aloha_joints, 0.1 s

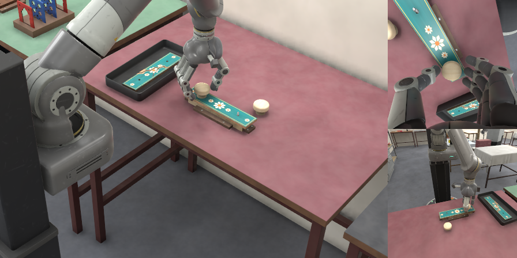R joints 8 50 23 95 -40 48 -135, 639 86 868, 0 0 -100, -87 50 0, 55, tips 0 -40 176, 30 38 178, 0 38 179, -30 38 178. Torso joints 809. Base. Camera -556 -960 1988, 58 52 -63, 69 -73 3
[0.144, 0.868, 0.400, 1.650, -0.692, 0.840, -2.350, 0.36, 0.000, -0.040, 0.176, 0.030, 0.038, 0.178, 0.000, 0.038, 0.179, -0.030, 0.038, 0.178, 0.809, 0.000, 0.000, 0.000]

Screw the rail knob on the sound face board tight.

[0.204, 0.890, 0.485, 1.647, -0.792, 0.874, -2.723, 0.36, 0.000, -0.040, 0.176, 0.030, 0.037, 0.178, 0.000, 0.039, 0.179, -0.030, 0.037, 0.178, 0.809, 0.000, 0.000, 0.000]
